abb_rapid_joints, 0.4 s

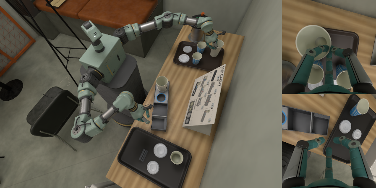R joints 108 58 -91 124 -129 105 -56, 485 -266 211, 41 0 -91, 0 -100 0, 28, tips 0 -22 147, 19 11 146, -19 11 146. L joints 97 45 -105 42 -100 69 -69, 706 521 126, 47 6 -88, 62 -73 28, 0, tips 0 7 146, 7 -4 146, -6 -3 146. Torso joints 297. Base. Camera 706 -468 1130, -32 33 -89, 88 45 -15
T_ROB_R: MoveAbsJ [108.1,57.7,-90.8,124.2,-129.4,105.0,-56.5], vmax, fine, tool0;
T_ROB_R: g_MoveTo 27.9;
T_ROB_R: Set_thumb [0.0,-21.8,146.6];
T_ROB_R: Set_index [19.2,11.0,146.4];
T_ROB_R: Set_middle [-19.1,10.9,146.5];
T_ROB_L: MoveAbsJ [96.8,45.3,-104.5,41.7,-100.1,69.1,-69.1], vmax, fine, tool0;
T_ROB_L: g_MoveTo 0.0;
T_ROB_L: Set_thumb [0.0,6.5,145.8];
T_ROB_L: Set_index [6.6,-3.9,146.5];
T_ROB_L: Set_middle [-6.1,-2.9,145.7];
Set_torso [296.8];
Set_base [0.0,0.0,0.0];

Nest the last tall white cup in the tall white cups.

T_ROB_R: g_MoveTo 28.1;
T_ROB_R: Set_thumb [0.0,-21.5,146.6];
T_ROB_R: Set_index [19.3,11.0,146.4];
T_ROB_R: Set_middle [-19.2,10.9,146.4];
T_ROB_L: MoveAbsJ [99.8,45.0,-105.2,41.3,-100.5,72.4,-71.2], vmax, fine, tool0;
T_ROB_L: g_MoveTo 2.5;
T_ROB_L: Set_thumb [0.0,-5.6,138.9];
T_ROB_L: Set_index [-10.6,6.0,134.6];
T_ROB_L: Set_middle [9.4,5.5,135.1];
Set_base [0.0,-0.2,0.0];
